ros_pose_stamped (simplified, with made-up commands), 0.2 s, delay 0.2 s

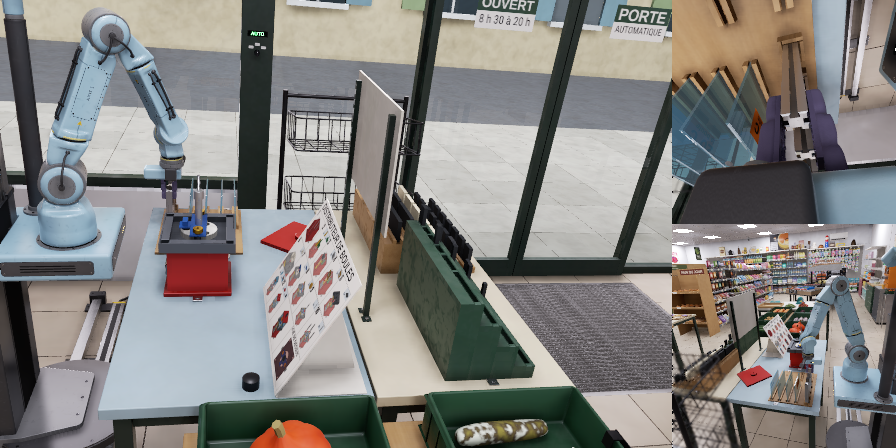R 334 111 926, 0 -1 -100, -100 3 0, 18. Base. Camera 433 -1578 1625, 22 88 -42, 98 -20 9
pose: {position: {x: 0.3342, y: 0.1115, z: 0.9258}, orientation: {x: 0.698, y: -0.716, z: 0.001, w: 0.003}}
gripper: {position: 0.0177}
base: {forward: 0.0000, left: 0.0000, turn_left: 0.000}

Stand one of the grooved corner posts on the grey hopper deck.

pose: {position: {x: 0.3342, y: 0.1115, z: 0.9348}, orientation: {x: 0.698, y: -0.717, z: 0.001, w: 0.003}}
gripper: {position: 0.0000}
base: {forward: 0.0000, left: -0.0001, turn_left: 0.000}
